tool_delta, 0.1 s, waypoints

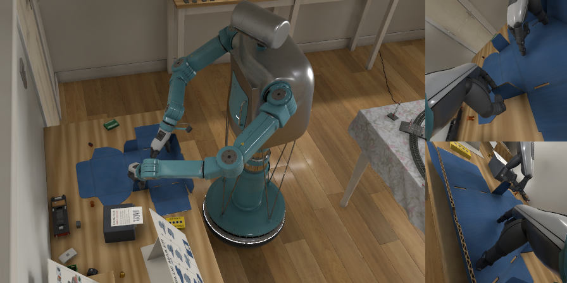R -132 1440 1304, -3 100 -1, -61 -2 -79, 71, tips 15 -13 123, 15 102 125, 6 43 74. L -207 1402 1125, -11 99 -3, 62 4 -78, 6, tips 17 -31 106, 18 -62 108, 6 -43 74. Base. Camera 1453, 5 71 70, 100 -7 0

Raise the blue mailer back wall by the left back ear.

R499498518499500499486t506524505i501488503m500500500 L498499501500500500496t500499500i500505500m500499500 B500500500
